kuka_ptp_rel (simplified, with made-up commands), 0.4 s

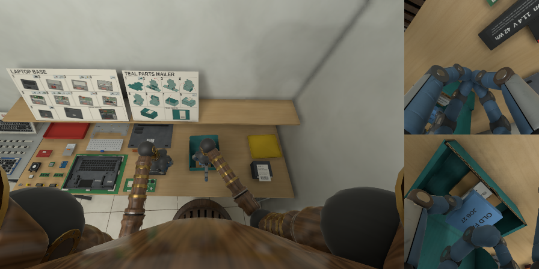R joints -46 -5 15 97 -1 -86 -61, 477 -20 106, 11 3 -99, -5 100 2, 65, tips 0 -34 177, 141 0 162, 0 51 181, 26 0 114. L joints -18 -18 17 114 13 -94 -84, 416 231 149, 4 -14 -99, -4 99 -14, 0, tips 0 11 178, 15 2 178, 1 -8 177, -14 2 178. Torso joints 661. Base. Head 0 60. Camera 100 2 1108, 50 0 -87, 0 -100 0

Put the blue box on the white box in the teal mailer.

R: PTP_REL {A1 1.05, A2 2.59, A3 0.53, A4 -8.04, A5 0.83, A6 3.03, A7 -1.71}
R: GRIP(50.0)
L: GRIP(0.1)
